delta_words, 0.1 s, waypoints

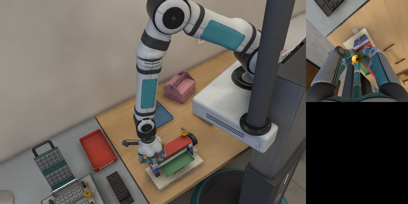R -125 938 632, 0 100 0, 84 0 54, 23, tips 0 -17 146, 19 -4 147, 11 18 146, -12 17 147, -19 -4 147. Base. Camera 1846, -9 69 72, 99 13 0

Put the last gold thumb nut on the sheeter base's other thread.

R right 0 cw 9 close 14t499513493i483503491m484484487r512486491l518507490 B500500500
